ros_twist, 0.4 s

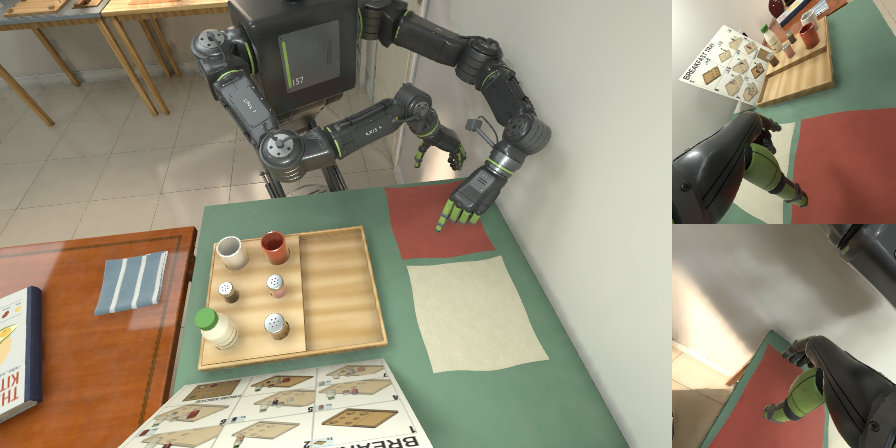R 419 195 879, -1 0 -100, 39 92 -1, 79, tips 15 0 124, 21 94 126, 4 94 125, -13 93 122, -28 95 107. L 584 119 874, 1 -1 -100, -13 99 -1, 72, tips 15 12 123, 15 -105 124, 6 -44 76, -10 -40 68, -22 -39 63. Base. Camera 829 -329 1465, -51 26 -82, 50 87 -3

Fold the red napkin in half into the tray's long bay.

right_twist: {linear: {x: 0.000, y: 0.000, z: 0.000}, angular: {x: 0.00, y: 0.00, z: 0.00}}
right_gripper: {position: 0.071}
right_thumb: {thumb_x: 0.000, thumb_y: -0.019, thumb_z: -0.002}
right_index: {index_x: -0.012, index_y: 0.023, index_z: -0.002}
right_middle: {middle_x: 0.004, middle_y: -0.103, middle_z: -0.064}
right_ring: {ring_x: 0.004, ring_y: -0.096, ring_z: -0.044}
right_little: {little_x: 0.009, little_y: -0.076, little_z: -0.001}
left_twist: {linear: {x: 0.000, y: 0.000, z: 0.000}, angular: {x: 0.00, y: 0.00, z: 0.00}}
left_gripper: {position: 0.072}
left_thumb: {thumb_x: 0.000, thumb_y: 0.000, thumb_z: 0.000}
left_index: {index_x: 0.000, index_y: 0.000, index_z: 0.000}
left_middle: {middle_x: 0.000, middle_y: 0.000, middle_z: 0.000}
left_ring: {ring_x: 0.001, ring_y: 0.000, ring_z: -0.003}
left_little: {little_x: 0.001, little_y: 0.000, little_z: -0.006}
cmd_vel: {linear: {x: 0.000, y: 0.000}, angular: {z: 0.000}}
